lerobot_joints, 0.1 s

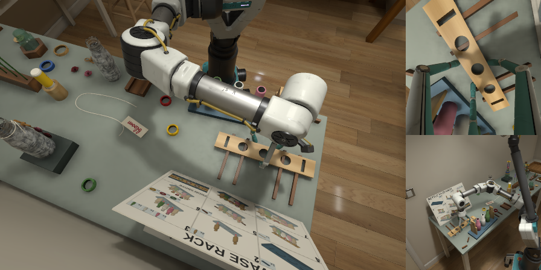R joints 129 15 -100 73 -72 90 -38, 659 47 21, 0 0 -100, 10 -100 0, 74, tips 0 -44 200, 40 23 199, -34 19 199. Torso joints 108. Base. Camera 877 -156 656, -41 1 -91, 7 100 -2
{"j1.pos": 129.2, "j2.pos": 14.8, "j3.pos": -99.9, "j4.pos": 73.4, "j5.pos": -72.3, "j6.pos": 90.2, "j7.pos": -38.4, "grip.pos": 42, "thumb_x.pos": 0.0, "thumb_y.pos": -44.4, "thumb_z.pos": 199.9, "index_x.pos": 40.4, "index_y.pos": 22.6, "index_z.pos": 199.4, "middle_x.pos": -34.4, "middle_y.pos": 19.0, "middle_z.pos": 199.3, "t1.pos": 107.9, "forward.pos": 0.0, "left.pos": 0.0, "turn_left.pos": 0.0}

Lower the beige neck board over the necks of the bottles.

{"j1.pos": 129.2, "j2.pos": 14.8, "j3.pos": -99.9, "j4.pos": 73.4, "j5.pos": -72.3, "j6.pos": 90.2, "j7.pos": -38.4, "grip.pos": 36, "thumb_x.pos": 0.0, "thumb_y.pos": -38.4, "thumb_z.pos": 198.9, "index_x.pos": 32.9, "index_y.pos": 19.1, "index_z.pos": 198.4, "middle_x.pos": -28.5, "middle_y.pos": 16.6, "middle_z.pos": 198.3, "t1.pos": 107.9, "forward.pos": 0.0, "left.pos": -0.2, "turn_left.pos": 0.0}
